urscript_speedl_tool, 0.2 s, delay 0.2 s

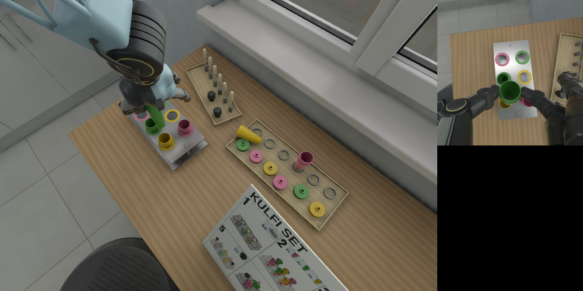R -191 481 368, -24 92 30, 84 4 55, 33, tips 0 -29 176, 30 95 176, 0 27 177, -30 95 176. Base. Camera 689, -2 90 44, 100 2 0

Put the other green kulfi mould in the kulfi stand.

speedl(in_tool([0.137, 0.068, 0.116, -0.04, 0.82, -0.04]), a=5)
rq_move(225)
set_thumb([0.000, 0.000, 0.000])
set_index([0.000, 0.000, 0.000])
set_middle([0.000, 0.000, 0.000])
set_ring([0.000, 0.000, 0.000])
set_base([0.000, 0.000, 0.00])
